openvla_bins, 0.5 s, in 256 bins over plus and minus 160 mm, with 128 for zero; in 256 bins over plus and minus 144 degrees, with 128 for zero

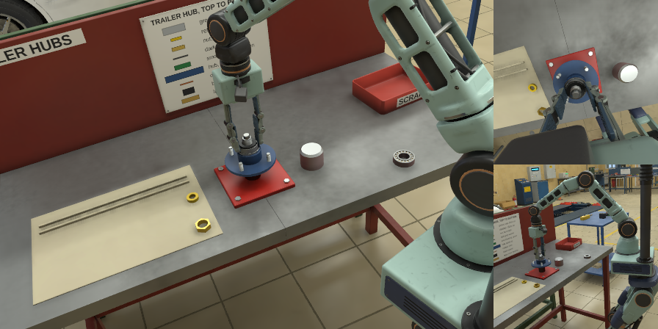R 0 -61 1105, 13 77 62, 92 -32 21, 46. Base. Camera 1619, -13 -77 -62

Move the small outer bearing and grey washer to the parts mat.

112 92 88 128 128 128 68 128 128 128
